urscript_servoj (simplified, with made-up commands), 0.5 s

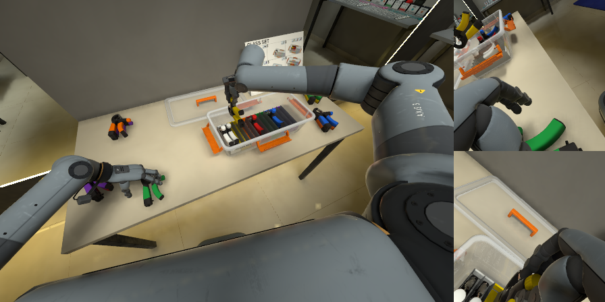R joints 75 60 -80 96 66 -54 49, 669 -155 208, -11 -2 -99, 97 22 -11, 14, tips 17 31 123, 25 61 124, 6 63 125, -14 43 56. L joints -7 65 -12 123 89 -65 -43, 395 252 84, -12 -4 -99, -32 95 0, 96, tips 17 10 122, 29 -104 124, 6 -104 125, -13 -40 66. Torso joints 673. Base. Camera 120 -14 656, 55 -11 -83, -20 -98 0
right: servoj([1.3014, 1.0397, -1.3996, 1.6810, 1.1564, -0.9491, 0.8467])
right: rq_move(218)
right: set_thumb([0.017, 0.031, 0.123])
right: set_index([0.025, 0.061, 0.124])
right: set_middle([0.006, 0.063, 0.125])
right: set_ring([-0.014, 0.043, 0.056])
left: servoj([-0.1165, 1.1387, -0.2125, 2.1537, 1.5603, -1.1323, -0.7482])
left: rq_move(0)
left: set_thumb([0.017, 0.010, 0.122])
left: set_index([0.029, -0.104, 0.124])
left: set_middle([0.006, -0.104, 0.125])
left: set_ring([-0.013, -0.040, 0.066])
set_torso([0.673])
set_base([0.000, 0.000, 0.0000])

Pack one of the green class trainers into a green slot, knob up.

right: servoj([1.2031, 1.0575, -1.4397, 1.7166, 1.0217, -0.8059, 0.8795])
right: rq_move(254)
right: set_thumb([0.021, 0.062, 0.110])
right: set_index([0.024, 0.047, 0.119])
right: set_middle([0.006, 0.045, 0.116])
right: set_ring([-0.013, 0.043, 0.056])
left: servoj([-0.1142, 1.0668, -0.3203, 2.0618, 1.4818, -1.0726, -0.8251])
left: rq_move(62)
left: set_thumb([0.017, -0.003, 0.123])
left: set_index([0.027, -0.090, 0.124])
left: set_middle([0.006, -0.093, 0.124])
left: set_ring([-0.013, -0.041, 0.065])
set_torso([0.680])
set_base([0.000, 0.000, -0.0002])
